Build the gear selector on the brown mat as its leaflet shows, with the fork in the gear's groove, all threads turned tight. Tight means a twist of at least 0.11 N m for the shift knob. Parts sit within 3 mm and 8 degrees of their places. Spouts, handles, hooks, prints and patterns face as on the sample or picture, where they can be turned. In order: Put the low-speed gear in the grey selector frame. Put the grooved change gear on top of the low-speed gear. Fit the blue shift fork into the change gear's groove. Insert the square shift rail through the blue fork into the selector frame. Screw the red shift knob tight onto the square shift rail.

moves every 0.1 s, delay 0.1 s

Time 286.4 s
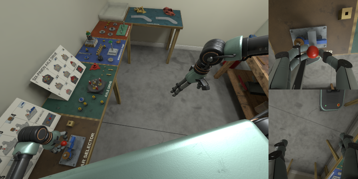C556 R568624335500600500403500475126t500425646i512574647m488574647e619521294 L394684280500600500544500590023t500520645i512480646m488481646e402619202

L500500498500556500500t500490497m500507498
L500500498500557500500t500488496i500509497m500509498
L500499498500559500500
L500500498500557500500m500508498
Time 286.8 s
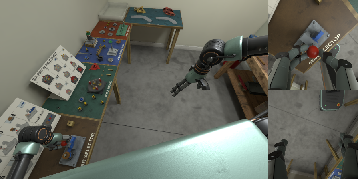C556 R568624335500600500403500475126t500425646i512574647m488574647e619521293 L394684280500600500596501529022t500520645i512481646m488481646e402619201

L500500498500558499500
L500499498500557499500
L499500497500558500500
L499500497500558500500
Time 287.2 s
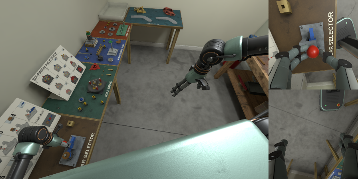C556 R568624335500600500403500475126t500425646i512574647m488574647e619521293 L395684280500600500585500447022t500520645i512481646m488481646e402618201

L499500498500558500500
L499500498500558500500
L499500498500558500500
L499500498499558500500
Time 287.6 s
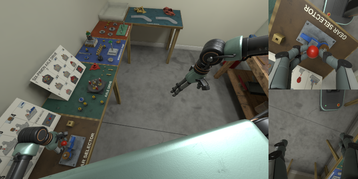C556 R568624335500600500403500475126t500425646i512574647m488574647e619521293 L394684279500600500516500401022t500520645i512480646m488481646e401618200

L499500498499558500500
L499500499500558500500
L499500499500557500500
L499500499499558500500
